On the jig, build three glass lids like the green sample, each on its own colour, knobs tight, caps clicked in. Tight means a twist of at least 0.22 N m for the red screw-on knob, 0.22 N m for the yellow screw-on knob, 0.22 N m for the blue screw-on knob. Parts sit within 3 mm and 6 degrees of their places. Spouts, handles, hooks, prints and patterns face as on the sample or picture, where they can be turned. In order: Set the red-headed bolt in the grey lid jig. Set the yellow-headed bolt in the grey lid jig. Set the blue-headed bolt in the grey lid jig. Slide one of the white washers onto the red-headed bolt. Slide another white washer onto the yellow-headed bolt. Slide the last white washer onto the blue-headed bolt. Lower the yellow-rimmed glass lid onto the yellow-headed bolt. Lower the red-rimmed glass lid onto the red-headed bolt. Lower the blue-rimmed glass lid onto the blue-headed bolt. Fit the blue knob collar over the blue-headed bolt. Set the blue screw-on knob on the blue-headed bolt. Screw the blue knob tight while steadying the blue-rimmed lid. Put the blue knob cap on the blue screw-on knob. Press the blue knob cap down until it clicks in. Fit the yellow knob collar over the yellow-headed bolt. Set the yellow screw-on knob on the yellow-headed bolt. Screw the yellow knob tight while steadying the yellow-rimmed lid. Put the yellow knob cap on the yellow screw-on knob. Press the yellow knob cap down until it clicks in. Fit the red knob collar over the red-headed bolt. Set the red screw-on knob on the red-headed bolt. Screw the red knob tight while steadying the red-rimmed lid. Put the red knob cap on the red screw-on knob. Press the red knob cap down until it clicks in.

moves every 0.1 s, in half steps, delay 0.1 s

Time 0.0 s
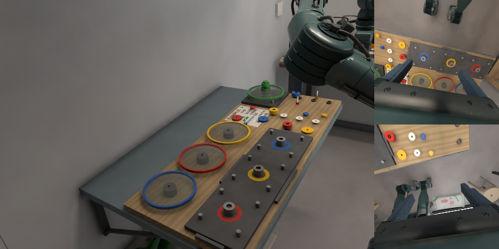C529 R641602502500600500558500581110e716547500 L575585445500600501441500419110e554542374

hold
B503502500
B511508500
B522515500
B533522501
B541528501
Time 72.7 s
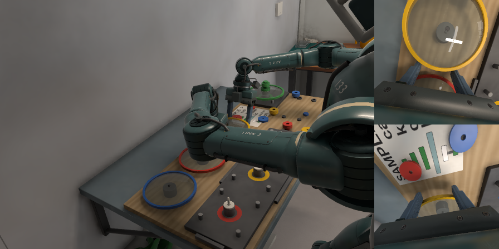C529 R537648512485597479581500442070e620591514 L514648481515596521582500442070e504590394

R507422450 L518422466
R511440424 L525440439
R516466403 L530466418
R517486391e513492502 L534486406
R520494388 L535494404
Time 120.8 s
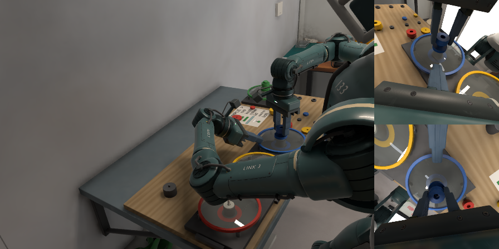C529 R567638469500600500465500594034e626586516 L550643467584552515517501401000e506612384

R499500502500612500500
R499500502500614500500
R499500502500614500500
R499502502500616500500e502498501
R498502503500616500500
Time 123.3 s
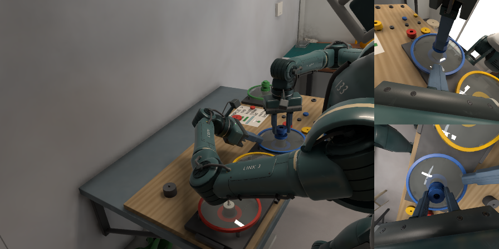C529 R567638469500600500400500509034e626592515 L550643467584552515517501401000e506612384

R500502503500590500500
R499502502500548500500
Re499494502
hold
hold
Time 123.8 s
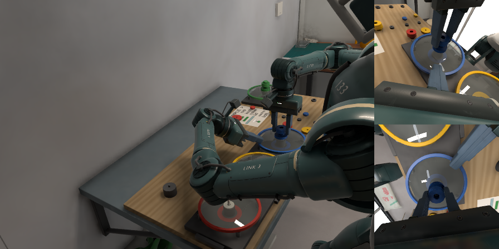C529 R567638469500600500418500557034e627593515 L550643467584552515517501401000e506612384

hold
R499502502500500500512
hold
hold
hold
R499500502500474500500
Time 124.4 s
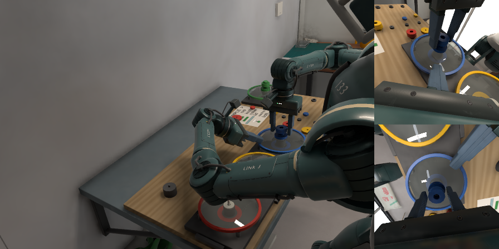C529 R567639469500600500418500557046e626593515 L550643467584552515517501401000e506613384

R499500502498430499500
R499502502498398499500
R499502502500388500500
R499502502500386500500 L498524499
R499500502500386500500e499486502
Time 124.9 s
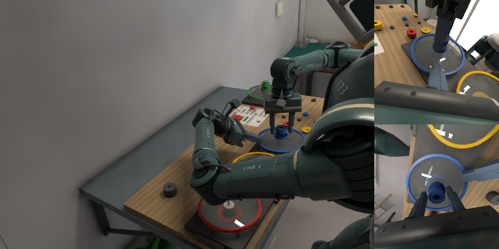C529 R567639469500600500400500498046e626593515 L550643467584552515517501401000e506613384

R499500502500386500500
R500500503500386500500
R500502503500386497500
R499502502498384499500
R499502502500384500500
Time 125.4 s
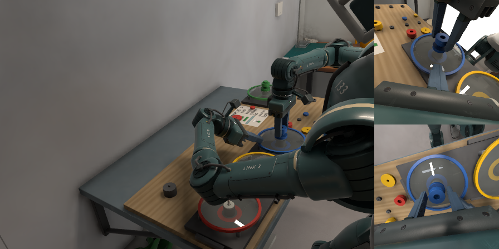C529 R567638469500600500450500413046e626591515 L550643467584552515517501401000e506612384

R499502502500386500500
R499502502500386500500e497488500
R498500503498384499500
R499500502498386499500
R499502502500386500500
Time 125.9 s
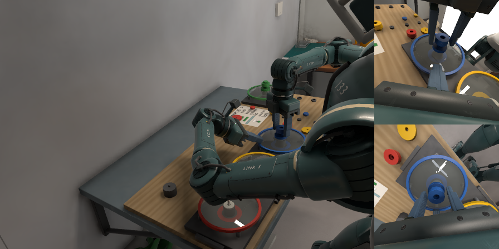C529 R567639469500600500549500413046e626589515 L550643467584552515517501401000e506613384

R499502502500386500500
R500502503500384500500
R499500502498384499500
R499502502498386499500e500492500
R499502502500386500500
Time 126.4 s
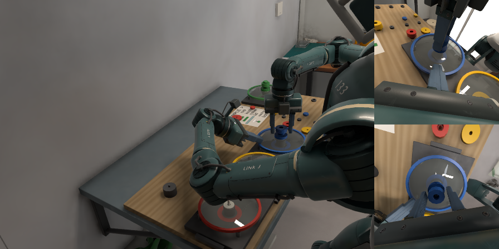C529 R567638469500600500600500497046e627589515 L550643467584552515517501401000e506613384

R499502502500386500500
R499500502500384500500
R499500502500384500500
R499502502500386500500
R499502502501386498500e494490501
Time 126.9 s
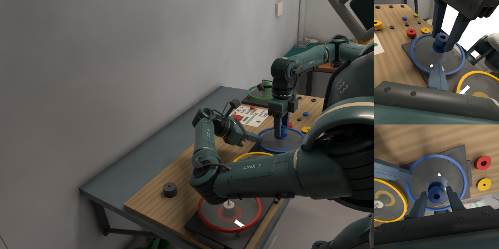C529 R567638469499600500554500584046e627587515 L550643467584552515517501401000e506612384

R499500502501386498500
R499500502498386499500
R499502502498408499500
R499502502500454500500
R499502502
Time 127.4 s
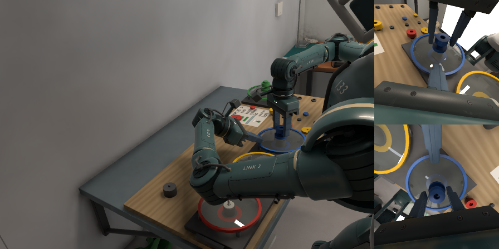C529 R567638469500600500461500592046e626586516 L550643467584552515517501401000e506612384

R499502502500498500500
hold
hold
R499502502500502500460
R499500502500502500460
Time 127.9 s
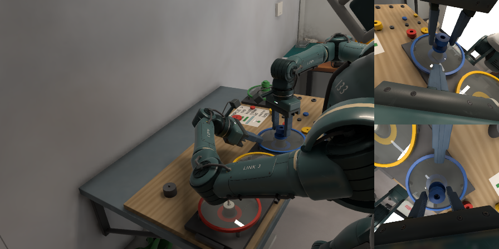C529 R567639469500600500455500589046e626586516 L550643467584552515517501401000e506612384

R499500502500500500460
hold
R500500503500524500500
R500502503500568500500
R500502503500602500500
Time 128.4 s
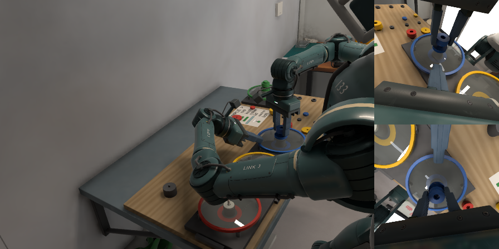C529 R567639469500600500461500592035e626586516 L550643467584552515517501401000e506612384

R499502502500614500500e497496500
R499502502498614499500
R499502502498614499500
R500502503500614500500
R500502503500616500500
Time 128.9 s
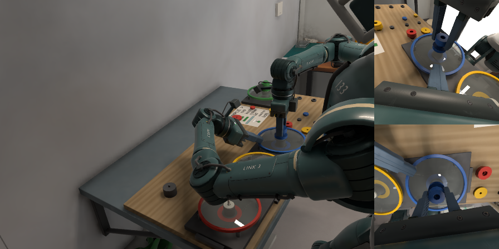C529 R567639469500600500554500584035e626586516 L550643467584552515517501401000e506612384

R500502503500616500500
R499502502500616500500
R499502502500614500500
R499502502500614500500
R499502502500614500500e500500500
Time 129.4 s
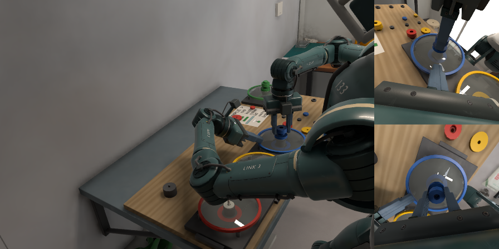C529 R567639469500600500600500496035e626588515 L550643467584552515517501401000e506612384

R499502502500614500500
R499502502500616500500
R499502502500616500500
R499502502500614500500
R499502502500616500500
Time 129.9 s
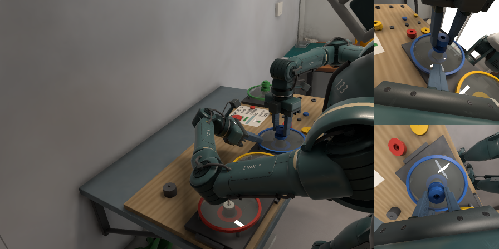C529 R567639469500600500549500413035e626590515 L550643467584552515517501401000e506612384

R499502502502614501500
R499502502502614501500e502502501
R499502502500614500500
R499502502500616500500
R499502502500614500500
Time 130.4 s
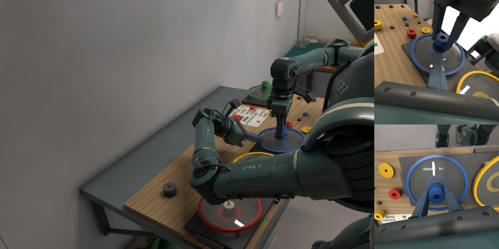C529 R567639469500600500450500413035e626591515 L550643467584552515517501401000e506612384

R500502503502616501500
R500502503500616500500e503504500
R500502503500616500500
R500502503500616500500
R500502503500614500500
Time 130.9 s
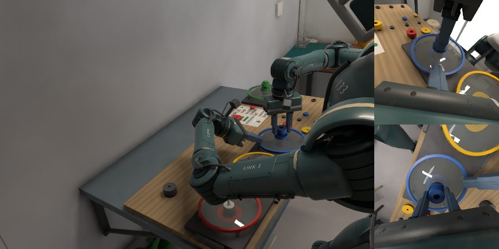C529 R567639469500600500400500499035e627593515 L550643467584552515517501401000e506612384

R500502503501590498500
R500502503501546498500
hold
hold
R500502503500500500511
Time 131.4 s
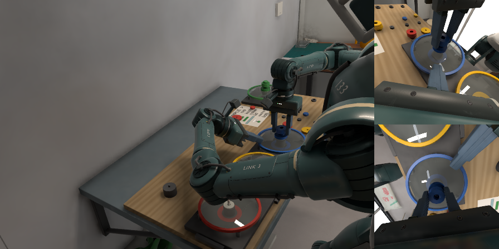C529 R567639469500600500418500557035e627594514 L550643467584552515517501401000e506612384

hold
hold
hold
R497500500501490498500
R499500502501452498500e496490502
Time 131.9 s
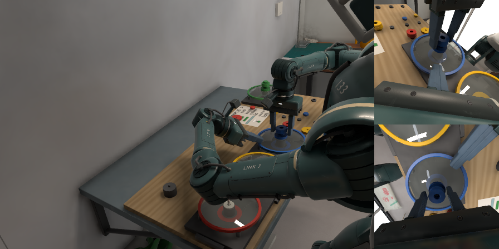C529 R567639469499600500418500557046e627594514 L550643467584552515517501401000e506612384

R499502502498412499500
R499502502498390499500
R498502503500386500500
R498500503500384500500
R499502502498386499500
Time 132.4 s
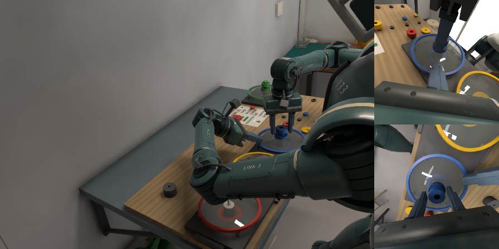C529 R567639469500600500401500487046e626593515 L550643467584552515517501401000e506612384

R499502502498386499500e499490502
R499502502500386500500
R499500502500386500500
R499502502500384500500
R499502502500384500500
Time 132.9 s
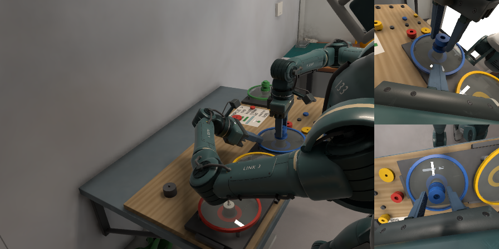C529 R567639469500600500460500408046e626591515 L550643467584552515517501401000e506612384

R499500502500384500500e503492502
R499500502498384499500
R499500502498384499500
R499502502500384500500
R499502502500386500500e497488500
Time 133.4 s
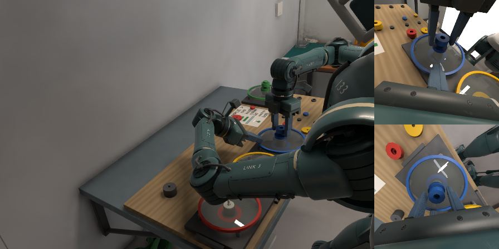C529 R567639469500600500559500419046e626590515 L550643467584552515517501401000e506612384

R499502502501386498500
R499500502500386500500
R499502502498384499500
R499502502498384499500
R499502502500384500500
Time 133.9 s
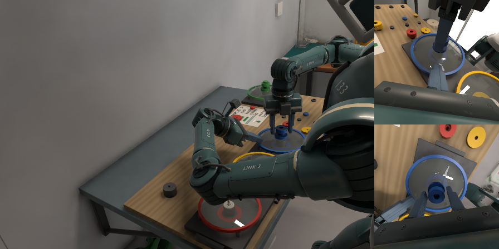C529 R567639469500600500600500509046e627588515 L550643467584552515517501401000e506612384

R499500502500384500500
R499500502501384498500e500492503
R499500502501386498500
R499502502498386499500
R499502502498386499500
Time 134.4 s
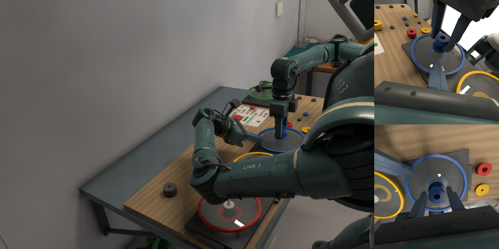C529 R567639469500600500543500590046e626587516 L550643467584553515517501401000e506612384

R500502503500384500500
R499502502500392500500e497490500
R499502502500430500500
R499500502500474500500
hold
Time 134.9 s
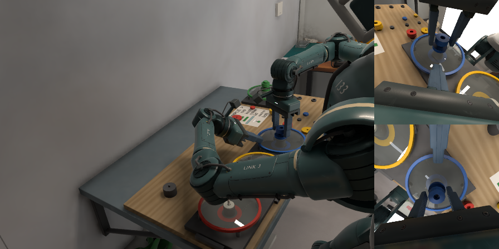C529 R567639469500600500455500589046e626585516 L550643467584552515517501401000e506612384

hold
R499502502500500500460
R499502502500500500460
R499502502500500500460
hold
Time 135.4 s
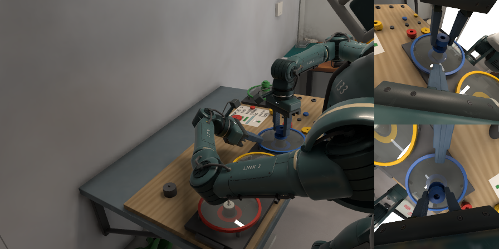C529 R567639469500600500453500588035e627585516 L550643467584552515517501401000e506612384

R499502502498508499500
R499502502498546499500
R499502502500588500500
R499502502500610500500
R499502502500616500500
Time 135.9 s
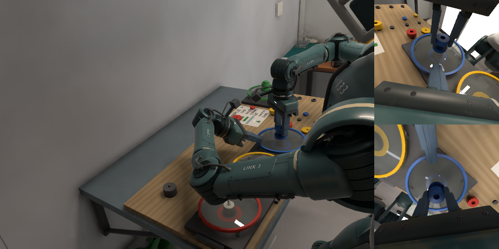C529 R567639469500600500483500599034e626586516 L550643467584552515517501401000e506612384

R499502502500616500500
R499502502500616500500
R499502502500614500500e500502500
R499502502500616500500
R499502502500616500500
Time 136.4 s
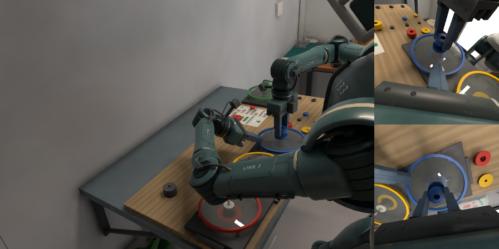C529 R567639469500600500576500565034e626588515 L550643467584552515517501401000e506612384

R499502502500616500500
R499502502500614500500
R500502503500616500500e504502501
R500502503500614500500
R500502503500614500500
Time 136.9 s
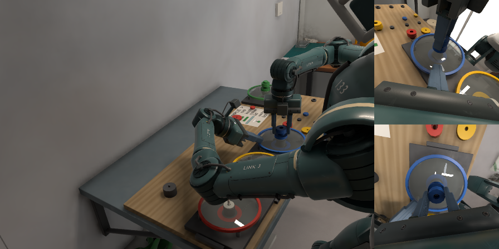C529 R567639469500600500595500468034e626589515 L550643467584552515517501401000e506612384

R500502503500616500500
R500502503500618500500
R500502503500614500500e497500498
R500502503501614498500
R499502502501616498500
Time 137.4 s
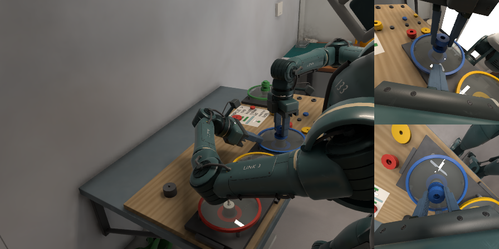C529 R567639469500600499521500402034e627590515 L550643467584552515517501401000e506612384

R500502503500616500500
R500502503500614500500
R500502503500616500500
R499502502501616498500
R499502502501616498500e499504502
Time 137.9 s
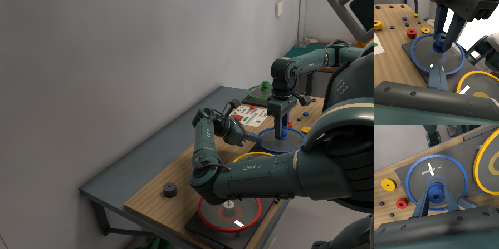C529 R567639469499600500427499432034e627592515 L550643467584552515517501401000e506612384

R499502502500616500500
R500502503500614500500
R499502502500616500500
R499502502500608500500
R499502502500570500500
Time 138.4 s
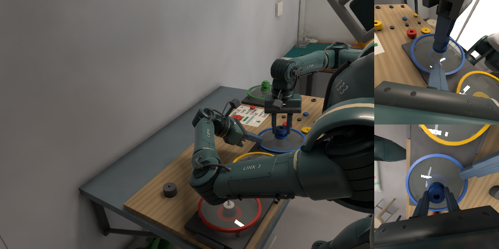C529 R567639469500600500404500529034e627594514 L550643467584552515517501401000e506612384

R499502502500526500500
hold
hold
R499502502500500500512
hold
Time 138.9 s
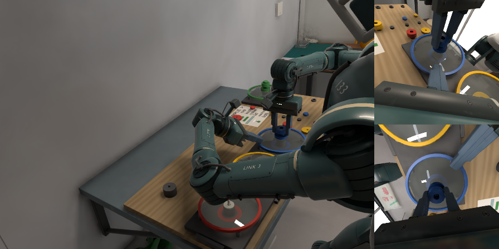C529 R567639469500600500418500557034e627594514 L550643467584552515517501401000e506612384

hold
hold
R499502502500492500500
R499502502500454500500e499488502
R499502502498412499500
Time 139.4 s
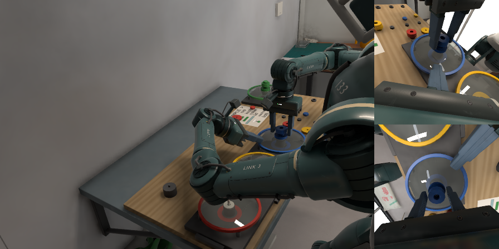C529 R567639469500600500417500555046e627594514 L550643467584552515517501401000e506612384

R500500503498390499500
R499500502500386500500
R499502502500384500500
R499502502500386500500
R499502502500386500500
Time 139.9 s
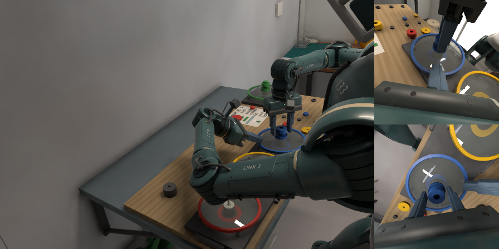C529 R567639469500600500405500467046e627592515 L550643467584552515517501401000e506612384

R499500502500384500500e499488502
R499500502501384498500
R499500502501386498500
R499502502498386499500
R499502502498384499500
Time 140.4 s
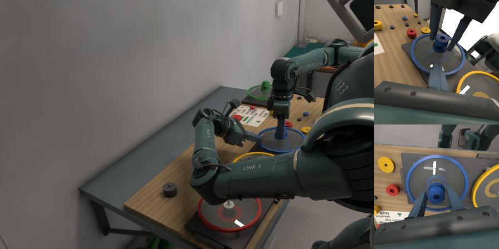C529 R567639469500600501479501402046e626591515 L550643467584552515517501401000e506612384

R499502502500384500500
R499500502500384500500e503492502
R499500502498386499500
R499502502498386499500
R499502502500384500500
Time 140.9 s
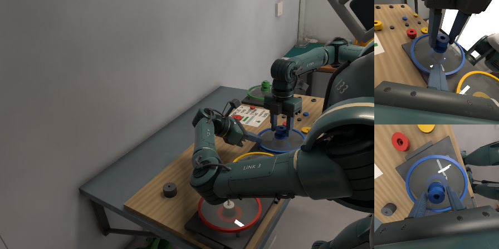C529 R567639469500600500574500432046e626589515 L550643467584553515517501401000e506612384

R500502503500386500500e502492501
R499502502500386500500
R499500502498384499500
R499500502498384499500
R499502502501386498500
